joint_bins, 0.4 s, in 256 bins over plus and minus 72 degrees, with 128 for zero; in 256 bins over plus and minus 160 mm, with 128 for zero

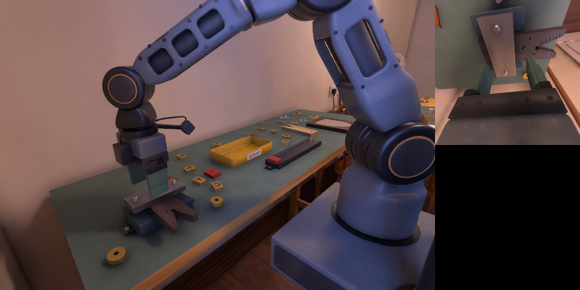R joints -48 24 96 0 60 -46, 373 346 92, -1 -1 -100, -100 -7 1, 66. Torso joints 435. Base. Camera -29 500 316, 71 -61 -35, -66 -75 -5

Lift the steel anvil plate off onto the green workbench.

131 131 133 128 120 129 179 128 128 128 128
